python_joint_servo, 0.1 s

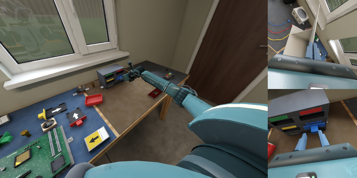R joints 55 38 -47 71 -125 43 4, 713 -262 76, 78 26 -57, 32 -95 0, 40. L joints 71 132 -27 110 -69 80 56, 245 545 437, 71 27 -65, 66 -56 50, 2. Torso joints 322. Base. Head -28 38. Camera 106 -40 463, 70 -37 -62, -47 -88 0
right.servo_j([0.959, 0.656, -0.820, 1.245, -2.187, 0.748, 0.062])
right.gripper.move(0.040)
left.servo_j([1.242, 2.298, -0.469, 1.928, -1.209, 1.399, 0.976])
left.gripper.move(0.002)
torso.move(0.322)
base.move(0.000, 0.000, 0.000)
head.move(-0.487, 0.665)

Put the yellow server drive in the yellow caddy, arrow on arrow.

right.servo_j([0.947, 0.725, -0.814, 1.379, -2.064, 0.803, -0.028])
right.gripper.move(0.080)
left.servo_j([1.245, 2.298, -0.468, 1.927, -1.206, 1.399, 0.978])
left.gripper.move(0.000)
